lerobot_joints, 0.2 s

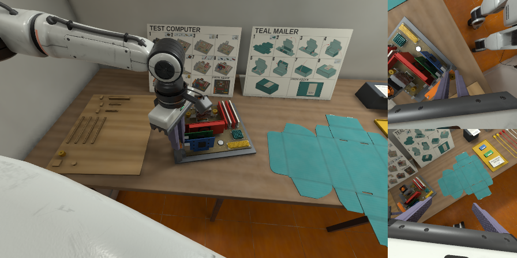R joints 120 56 -69 126 -72 107 -85, 369 -219 389, 42 3 -91, -34 -92 -19, 128. L joints 103 48 -108 119 94 -79 -25, 388 190 119, 0 0 -100, -100 7 0, 18. Torso joints 385. Base. Camera 141 30 530, 59 26 -77, 40 -92 0
{"right_j1.pos": 119.6, "right_j2.pos": 56.5, "right_j3.pos": -68.8, "right_j4.pos": 125.6, "right_j5.pos": -72.2, "right_j6.pos": 107.1, "right_j7.pos": -84.6, "right_grip.pos": 100, "left_j1.pos": 103.2, "left_j2.pos": 48.3, "left_j3.pos": -107.8, "left_j4.pos": 119.5, "left_j5.pos": 94.0, "left_j6.pos": -78.8, "left_j7.pos": -24.8, "left_grip.pos": 14, "t1.pos": 385.3, "forward.pos": 0.0, "left.pos": 0.0, "turn_left.pos": 0.0}

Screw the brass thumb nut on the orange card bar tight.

{"right_j1.pos": 119.7, "right_j2.pos": 56.3, "right_j3.pos": -68.7, "right_j4.pos": 125.5, "right_j5.pos": -72.2, "right_j6.pos": 107.2, "right_j7.pos": -84.5, "right_grip.pos": 100, "left_j1.pos": 103.3, "left_j2.pos": 48.8, "left_j3.pos": -107.5, "left_j4.pos": 119.7, "left_j5.pos": 93.9, "left_j6.pos": -79.2, "left_j7.pos": -52.9, "left_grip.pos": 9, "t1.pos": 384.5, "forward.pos": 0.2, "left.pos": 0.0, "turn_left.pos": 0.0}
